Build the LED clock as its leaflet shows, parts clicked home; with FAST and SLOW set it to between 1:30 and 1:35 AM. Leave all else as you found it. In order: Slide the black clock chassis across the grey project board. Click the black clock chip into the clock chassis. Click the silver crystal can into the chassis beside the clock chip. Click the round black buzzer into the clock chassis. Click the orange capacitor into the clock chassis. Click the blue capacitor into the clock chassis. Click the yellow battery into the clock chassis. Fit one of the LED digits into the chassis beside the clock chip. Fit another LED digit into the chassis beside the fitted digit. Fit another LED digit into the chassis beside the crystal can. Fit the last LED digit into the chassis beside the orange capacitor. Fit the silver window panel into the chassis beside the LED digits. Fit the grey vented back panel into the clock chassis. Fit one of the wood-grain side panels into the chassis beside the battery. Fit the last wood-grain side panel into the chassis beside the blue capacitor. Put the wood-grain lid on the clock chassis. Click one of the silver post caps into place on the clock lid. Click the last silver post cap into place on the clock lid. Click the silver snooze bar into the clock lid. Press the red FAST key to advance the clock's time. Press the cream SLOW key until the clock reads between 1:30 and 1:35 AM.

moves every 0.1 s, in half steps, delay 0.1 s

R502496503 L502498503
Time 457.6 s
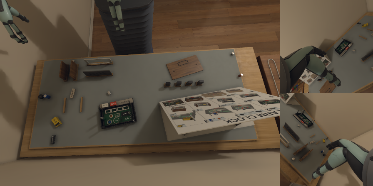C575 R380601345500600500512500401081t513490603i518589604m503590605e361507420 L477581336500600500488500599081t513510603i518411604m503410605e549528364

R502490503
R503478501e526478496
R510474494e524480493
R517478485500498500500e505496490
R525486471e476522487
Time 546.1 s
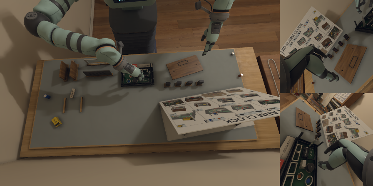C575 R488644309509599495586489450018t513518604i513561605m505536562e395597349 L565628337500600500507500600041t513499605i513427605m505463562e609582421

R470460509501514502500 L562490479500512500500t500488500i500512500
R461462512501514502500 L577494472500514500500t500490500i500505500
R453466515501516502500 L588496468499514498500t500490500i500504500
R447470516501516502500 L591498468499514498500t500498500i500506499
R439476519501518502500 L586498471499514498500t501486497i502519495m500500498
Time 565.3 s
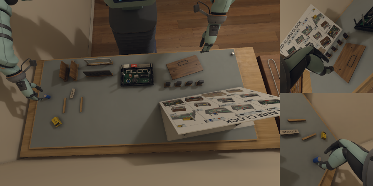C575 R367650292500600500520500402018t513518604i513561605m505536562e355592386 L564633338499600500505500600009t513476604i513446605m505464562e610583422

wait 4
L501498502
R504496502
hold
hold
hold
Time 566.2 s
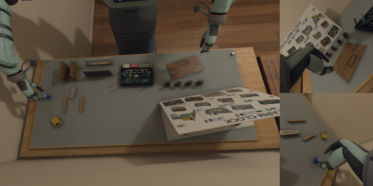C575 R368650292500600500520500402018t513518604i513561605m505536562e355592386 L564633338499600500505500600009t513476604i513446605m505464562e610583422

R499506503
R498516501502498499500
R498522501
R499524503500500500500
R499518503
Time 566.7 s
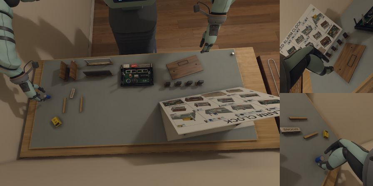C575 R367655291500600500521500402018t513518604i513561605m505536562e355594385 L564633338499600500505500600009t513476604i513446605m505464562e610583422

R502512503
R502504503
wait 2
Rt500502500i500497500
Rt500504500i500495500
hold
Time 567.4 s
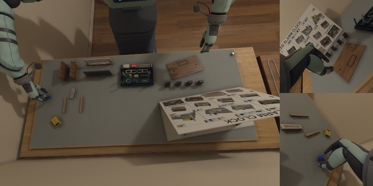C575 R367657292500600500521500402018t513518604i513561605m505536562e355594385 L564633338499600500505500600009t513476604i513446605m505464562e610583422

Rt500503500i500495500
Rt500503500i500495500
Rt500503500i500495500
Rt500503500i500495500
Rt499503500i500495500
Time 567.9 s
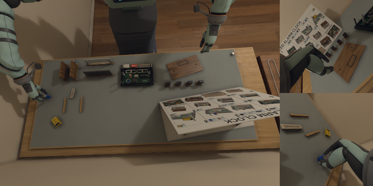C575 R367657292500600500521500402008t513523604i513552606m505536562e355594385 L564633338499600500505500600009t513476604i513446605m505464562e610583422

Rt500499500i500498499
Rt500504499i501495498m500500499
Rt501508498i501492497m500500497
Rt501510497
Rt501510498i501492498m500500497
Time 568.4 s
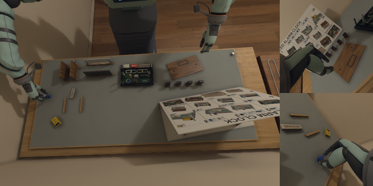C575 R367657292500600500521500402007t513524604i513550605m506536561e355594385 L564633338499600500505500600009t513476604i513446605m505464562e610583422

Rm500500497
Rt501509498i502490497
Rm500500497
Rt501510497
Rm500500497
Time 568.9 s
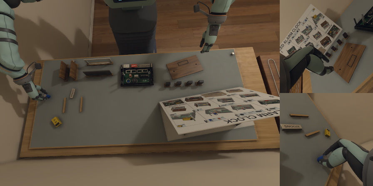C575 R367657292500600500521500402006t513525604i514550605m506536557e355594385 L564633338499600500505500600009t513476604i513446605m505464562e610583422

hold
hold
R501486502m500501498
R501476502
R504466502500502500500
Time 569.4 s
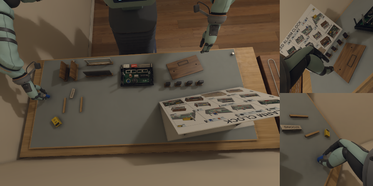C575 R367656292500600500521500402006t513525604i514550605m506537553e355594385 L564633338499600500505500600009t513476604i513446605m505464562e610583422

R509458504
R519454505500502500500
R527454507
R536458509500502500500
R543464509e506482499
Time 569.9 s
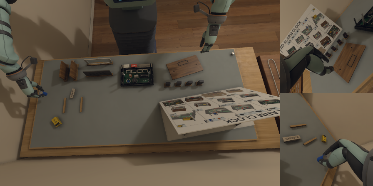C575 R372645293500600500519500402006t513525604i514550605m506537553e355591387 L564633338499600500505500600009t513476604i513446605m505464562e610583422

R551468511500504500500
R561470512
R571474513500502500500
R579478515500504500500
R585484516500504500500
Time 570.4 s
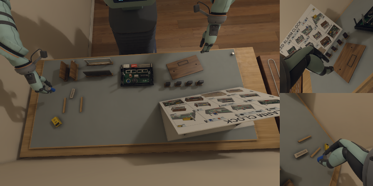C575 R389637295500600500516500401006t513525604i514550605m506537553e356586387 L564633338499600500505500600009t513476604i513446605m505464562e610583422

R590488518500504500500
R595490517502504499500
R600492519501504497500e532484460
R600496519499504498500
R600496519500504500500
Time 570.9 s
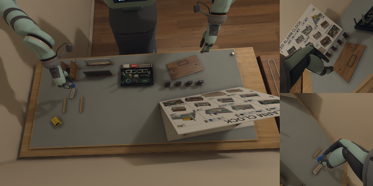C575 R418636300500600500512500401006t513525604i514550605m506537553e364582377 L564633338499600500505500600009t513476604i513446605m505464562e610584422

R601496520502504499500
R600498519500504500500
R600498519500504500500
R600496519499504498500t502510497
R599498520499504498500
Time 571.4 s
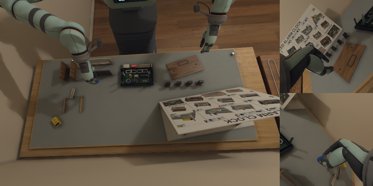C575 R444635304500600500508500400006t513525604i514550605m506537553e375580366 L564633338499600500505500600009t513476604i513446605m505464562e610584422

R599498520500504500500e582478457
R593500518500504500500
R586504518499504498500
R569512514499504498500
R554520512
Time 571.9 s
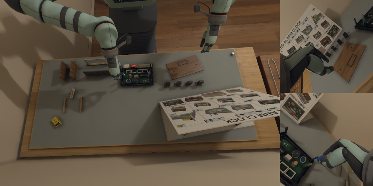C575 R470637309500600500504500400006t514525604i514550605m506537553e397575355 L564633338499600500505500600009t513476604i513446605m505464562e610583422

R533530508
R518538506499502498500
R505542504
R499544503500500500500
R499536503
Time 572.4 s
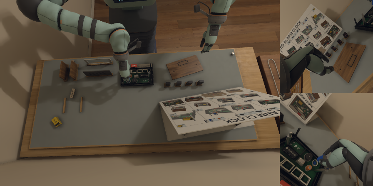C575 R477647310500600500502500400006t514525604i514550605m506537553e406579350 L564633338499600500505500600009t513476604i513446605m505464562e610583422

R498522501
R497508502
hold
hold
hold
hold
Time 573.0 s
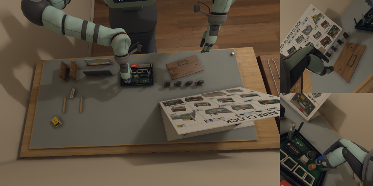C575 R477652310500600500502500400006t514525604i514550605m506537553e407582349 L564633338499600500505500600009t513476604i513446605m505464562e610583422

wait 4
R497496502
hold
R497498502
hold
hold
R495498503497500502500
R492500507495500503500
R494502506
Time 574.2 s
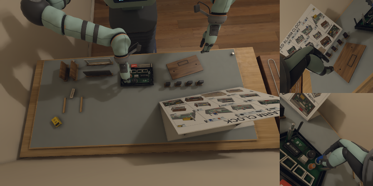C575 R476652310499600499502499400006t514525604i514550605m506537553e407582349 L564633338499600500505500600009t513476604i513446605m505464562e610583422

R497502502
R498502501
R498502501
R497504502
R498504504
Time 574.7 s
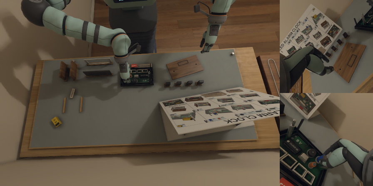C575 R475654310498600498502498400006t514525604i514550605m506537553e407583349 L564633338499600500505500600009t513476604i513446605m505464562e610583422

hold
hold
hold
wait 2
Rt502517494i503482492m500500501
Rt503527489i505473486
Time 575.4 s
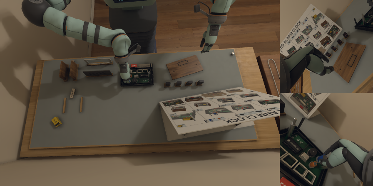C575 R475654310498600498502498400006t514525604i514550606m506537553e407583349 L564633338499600500505500600009t513476604i513446605m505464562e610583422

R498502501t503529487i503471483
R498504501t505529486i501471483
R497508502i504471484m500500499
R497512502t506530486i505472484
R497514502
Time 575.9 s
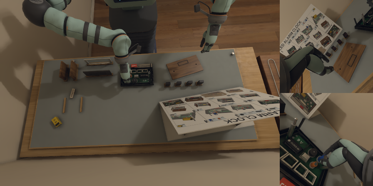C575 R476655311498600498502498400004t512526604i514549605m506537553e407584348 L564633339499600500505500600009t513476604i513446605m505464562e610583422

R496514500500500500500
hold
Rt504529487i506471484
R496504500
R494496501t503522491i504477489
R494496501t501508498i501492497
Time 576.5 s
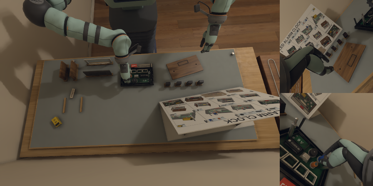C575 R476655310499600498502498400004t512526604i513549605m506537553e407584348 L564633338499600500505500600009t513476604i513446605m505464562e610584422

Rt501500500i500501500
R497496502t500499500
Rt500499500i500502500
Rt500498500i500502500
Rt500496500i500505500m500500502
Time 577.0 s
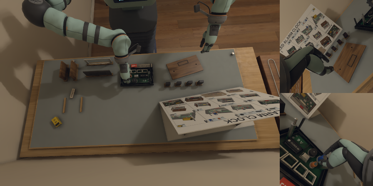C575 R475655310498600498502498400009t513523604i513552605m506537553e407584349 L564633338499600500505500600009t513476604i513446605m505464562e610584422

Rt500496500i500505500m500498503
Rt500498500m500500505
Rt500501500m500500505
Rt500501500i499501500m500500505
Rm500500504
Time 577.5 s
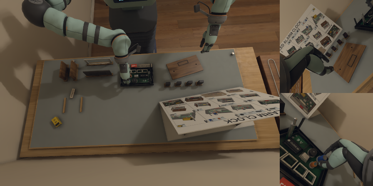C575 R475655310498600498502498400014t513520604i513557605m506537558e407584349 L564633338499600500505500600009t513476604i513446605m505464562e610583422

R498496504
R498484504m499500502
R498470501
R498470501m500500501
R497476502
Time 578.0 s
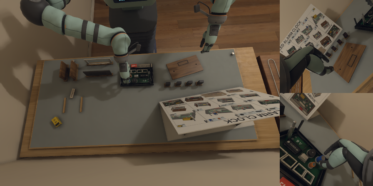C575 R475652310498600498502498400013t513521604i513558605m505536562e406582349 L564633338499600500505500600009t513476604i513446605m505464562e610583422

hold
R499494503
hold
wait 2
Rt500499501i500502501
Rt500493502i501509502m499501508
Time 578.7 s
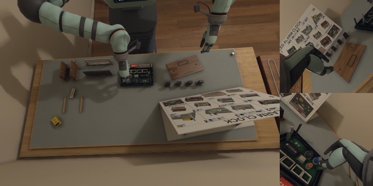C575 R475649311498600498502498400014t513521604i512558606m506536562e406580350 L564633338499600500505500600009t513476604i513446605m505464562e610583422

R498498501t500482501i501519501m498512529
Rt500474499i504525498m497531539
Rt500476497i503521497m498549532
Ri504513497m500537514
Rm501522502
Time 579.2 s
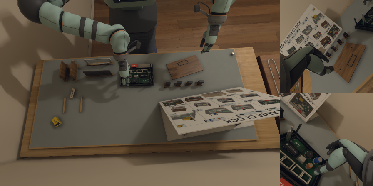C575 R475649310498600498502498400073t512494604i516586605m502573605e406580350 L564633338499600500505500600009t513476604i513446605m505464562e610583422

Rm501511500
Rm500507500
hold
R497494502t500509502i500492502m500497500
R497478502t500514502i500486502m500490500
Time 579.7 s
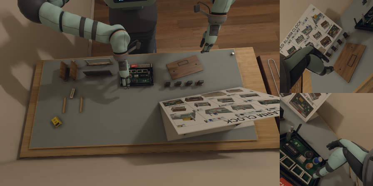C575 R475649310498600498502498400081t512490603i518589604m503589605e406580350 L564633338499600500505500600009t513476604i513446605m505464562e610583422

R498462501t500516501i500485501m500489500
R496454500500502500500t500512500i500489500m500489500
R489454497500506500500t500510500i500490500m500488500
R475462490500508500500t500506500i500496500m500488500
R460474480500512500500t500506500i500495500m500493500
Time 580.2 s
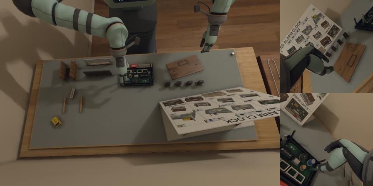C575 R474639310498600498499498400048t513510605i518569606m504572606e404575352 L564633338499600500505500600009t513476604i513446605m505464562e610583422

R439482469500516500500i500496500m500495500
R422490461500518500500t500505499m500499499
R413494453500520500500t501516497i500489498m500494498
R409496450500522500500t500503500i500496500m500498500
R407496451500524500500t500496501i500502500e468506513
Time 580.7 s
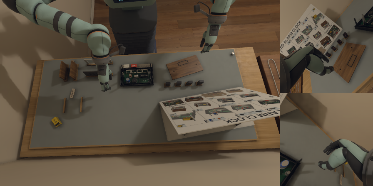C575 R454636299499600499483498402028t513522603i518560605m504564604e394576356 L564633338499600500505500600009t513476604i513446605m505464562e610583422

R407498451500524500500
R410496452500522500500m500501500
R407496451500522500500
R407498451497524499500
R409498450497524499500
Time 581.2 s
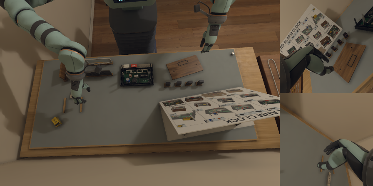C575 R429636284499600500461500408037t513515605i518564605m504565605e386578359 L564633338499600500505500600009t513476604i513446605m505464562e610584422

R409498450500522500500
R410500452500522500500
R414502454498522501500
R419506456498520501500
R429508461498518501500
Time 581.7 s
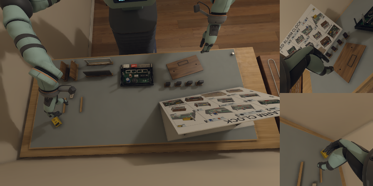C575 R404637270500600500442500418037t513515605i518564605m504565605e384584358 L564633338499600500505500600009t513476604i513446605m505464562e610584422

R440512466498516501500
R446520472498514501500
R452526475498514501500
R462528481497512499500
R475532485497510499500
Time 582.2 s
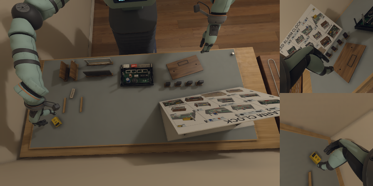C575 R388643261500600501431501428037t513515605i518564605m504565605e389592353 L564633338499600500505500600009t513476604i513446605m505464562e610584422

R483536492498510501500
R491536496498508501500
R496530500498506501500
R499520503e516512492
hold
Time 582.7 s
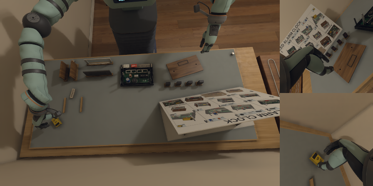C575 R384653259500600500426500433037t513515605i518564605m504565605e392599350 L564633338499600500505500600009t513476604i513446605m505464562e610584422

R500498504
hold
hold
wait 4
R500496504
hold
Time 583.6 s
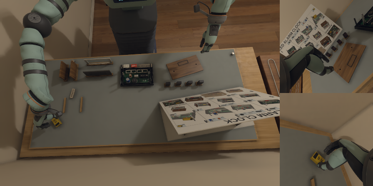C575 R384653259500600500426500433037t513515605i518564605m504565605e393599350 L564633338499600500505500600009t513476604i513446605m505464562e610583422

hold
R500506504
R500514504
R500518504500498500500
R500520504
R500516504
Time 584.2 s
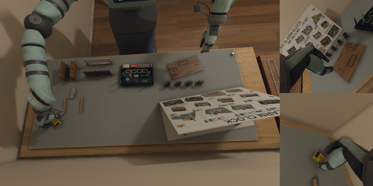C575 R385657259500600500426500432037t513515605i518564605m504565605e393601349 L564633338499600500505500600009t513476604i513446605m505464562e610583422

R500510504
hold
hold
R498496504t500504500i500497500m500497500
Rt500506500i500495500m500495500
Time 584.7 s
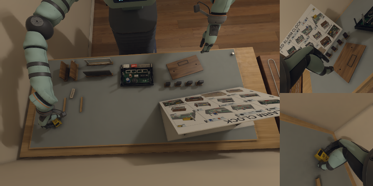C575 R385660259500600500426500432037t513515605i518564605m504565605e393602349 L564633338499600500505500600009t513476604i513446605m505464562e610583422

Rt500506500i500495500
Rt500505500i500495500m500495500
Rt500505500i500495500m500495500
Rt500505500i500495500m500495500
Rt500501500i500499500m499500500
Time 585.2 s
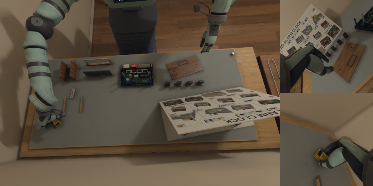C575 R384660259500600500426500432024t513522605i518558606m504558605e393602349 L564633338499600500505500600009t513476604i513446605m505464562e610583422

R500498504t500505498i500497499m500499499
Rt501510497i500495498m500498499
Rt501512497i500493498m500497499
Rt501511497m500497499
Ri499493498m500496499
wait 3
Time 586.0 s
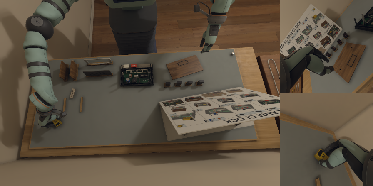C575 R385660259500600500426500432022t513523604i517557605m503557605e393602349 L564633338499600500505500600009t513476604i513446605m505464562e610583422

hold
R500484504
R500472504500498500500
R506460506500496500500
R511452510500492500500
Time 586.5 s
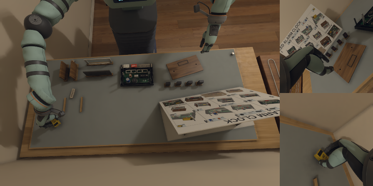C575 R385656259500600500427500432022t513523604i517557605m503557605e393600350 L564633338499600500505500600009t513476604i513446605m505464562e610583422

R517450513500490500500
R527454517502492499500
R536460520502490499500
R544464522500488500500
R555466529500488500500e496466509
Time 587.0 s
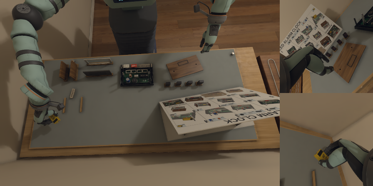C575 R392644263500600500434500425022t513523604i517557605m503557605e388592353 L564633338499600500505500600009t513476604i513446605m505464562e610583422

R566468535502486499500
R575472539502486499500
R581478540502484499500
R584484542502484499500
R587488543501484497500t500510498
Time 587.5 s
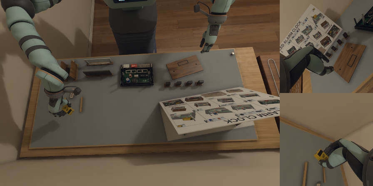C575 R412638272499600500445500417022t513523604i517557605m503557605e386584356 L564633338499600500505500600009t513476604i513446605m505464562e610584422

R592492543501482497500
R593494544502482499500
R594498546502482499500e533482492
R594496546500480500500e536482490
R594496546500480500500
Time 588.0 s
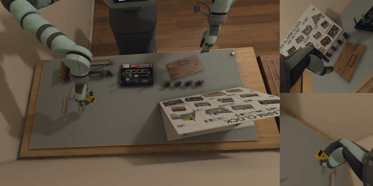C575 R438637284500600500460500408022t512523605i517557605m503557605e391579356 L564633338499600500505500600009t513476604i513446605m505464562e610584422

R594498546502482499500
R594498546502482499500
R593498544502482499500
R593498544502482499500
R591498545499482498500
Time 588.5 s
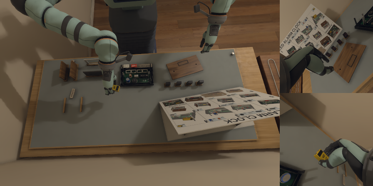C575 R465637296499600501477500403022t512523605i517557605m503557605e403575352 L564633338499600500505500600009t513476604i513446605m505464562e610583422

R585504544499482498500
R582508542502482499500
R572514538502484499500
R562522533499486498500
R551528525499488498500
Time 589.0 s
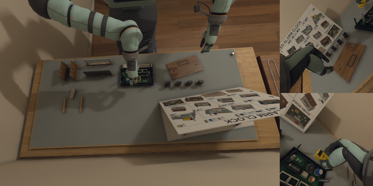C575 R488640307499600501493501400022t512523605i517557605m503557605e418576350 L564633338499600500505500600009t513476604i513446605m505464562e610583422

R539534521500490500500
R523538514500490500500
R511538510501492497500
R504530507
R500520504500498500500
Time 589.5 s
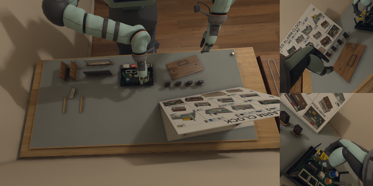C575 R496651311500600501502501400022t512523605i517557605m503557605e425582347 L564633338499600500505500600009t513476604i513446605m505464562e610583422

R499508503
hold
R497498502499500498500
hold
hold
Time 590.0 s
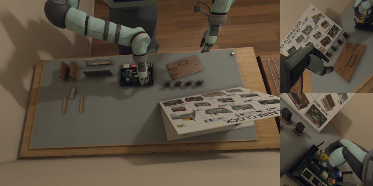C575 R496653311500600500502500400022t512523605i517557605m503557605e425584347 L564633338499600500505500600009t513476604i513446605m505464562e610583422

R498496501
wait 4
R497496499
hold
hold
R497496502
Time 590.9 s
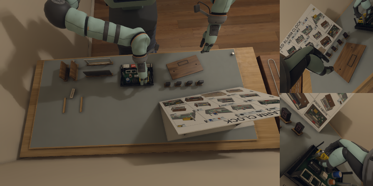C575 R496653311500600500502500400022t512523605i517557605m503557605e425584347 L564633338499600500505500600009t513476604i513446605m505464562e610583422

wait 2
R500498504500500504500t501518495i500489498m501494498
R502502508500502507500t502526490i500484495m501491496
R502504508i500483495
R500504504t503527489i499482494m500490496
R497506502
